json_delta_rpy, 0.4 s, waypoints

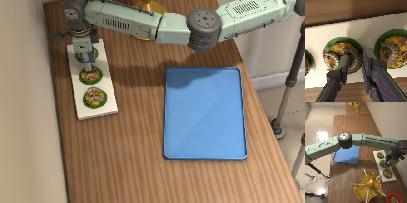R 895 87 877, 0 0 -100, 1 -100 0, 21. Base. Camera 695 1163 2106, 0 -59 -81, -100 5 -4

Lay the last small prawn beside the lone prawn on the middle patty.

{"arm": {"position": {"x": -38.3, "y": 15.4, "z": 53.1}, "rotation": {"roll": -4.5, "pitch": -11.1, "yaw": 0.4}, "grip": 0.51}, "base": {"forward": -0.3, "left": 0.2, "turn_left": 0.0}}
